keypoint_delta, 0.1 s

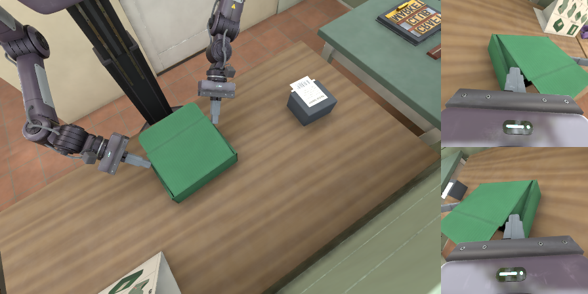R -288 618 232, 80 58 -16, -45 40 -80, 0. L -79 618 377, -12 58 -81, -90 -40 -15, 0. Base. Camera 732, -9 91 41, 100 9 0

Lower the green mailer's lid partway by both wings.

R499509502503497506499500499 L498508502498501501497501500 B500500500
